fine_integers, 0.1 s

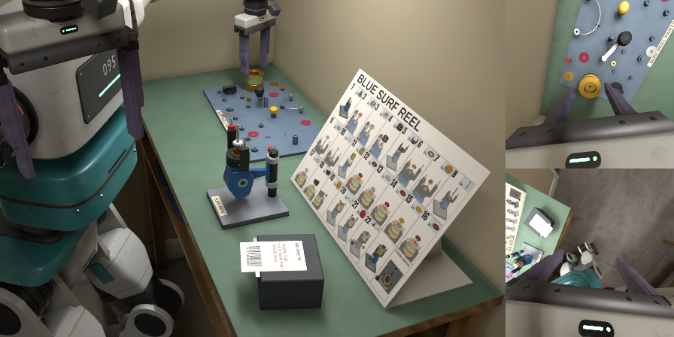R 243 -278 405, 0 0 -100, -63 -78 0, 128. L 253 719 79, 0 0 -100, -51 -86 0, 72. Base. Camera 552 -786 757, -16 81 -56, 98 20 1
24302,-27843,40492,-29575,10511,-8,12800,25293,71917,7914,30281,-8368,-8,7207,0,0,0

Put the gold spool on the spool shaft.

24287,-27823,40465,-29576,10511,-7,12800,25296,71817,7014,30244,-8500,-7,7206,-1,1,2
